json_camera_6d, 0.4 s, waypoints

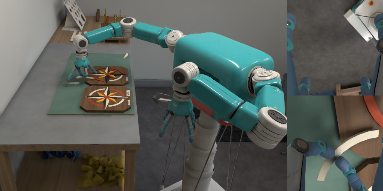R -355 -109 1639, -5 87 50, 64 41 -65, 6, tips 0 -10 111, 87 0 116, 0 10 111, -91 0 113. L 122 117 1002, -5 86 50, -54 -45 71, 126, tips 0 73 123, 73 0 123, 0 -73 123, -73 0 123. Base. Camera 793, 5 -86 -50
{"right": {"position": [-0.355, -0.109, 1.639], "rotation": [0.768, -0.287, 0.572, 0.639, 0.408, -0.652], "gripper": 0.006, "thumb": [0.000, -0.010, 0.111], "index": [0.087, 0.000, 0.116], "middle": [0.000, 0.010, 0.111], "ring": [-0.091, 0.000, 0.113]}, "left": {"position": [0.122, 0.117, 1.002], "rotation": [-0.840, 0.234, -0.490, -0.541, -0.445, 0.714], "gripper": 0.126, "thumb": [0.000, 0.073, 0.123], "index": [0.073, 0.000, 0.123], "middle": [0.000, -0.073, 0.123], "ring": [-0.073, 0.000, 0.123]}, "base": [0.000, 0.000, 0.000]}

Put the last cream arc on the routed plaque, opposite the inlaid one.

{"right": {"position": [-0.315, -0.161, 1.733], "rotation": [0.627, -0.369, 0.686, 0.778, 0.343, -0.527], "gripper": 0.000, "thumb": [0.000, -0.008, 0.109], "index": [0.087, 0.000, 0.116], "middle": [0.000, 0.005, 0.108], "ring": [-0.091, 0.000, 0.113]}, "left": {"position": [0.122, 0.117, 1.002], "rotation": [-0.840, 0.233, -0.491, -0.541, -0.445, 0.714], "gripper": 0.126, "thumb": [0.000, 0.073, 0.123], "index": [0.073, 0.000, 0.123], "middle": [0.000, -0.073, 0.123], "ring": [-0.073, 0.000, 0.123]}, "base": [0.000, 0.000, 0.000]}
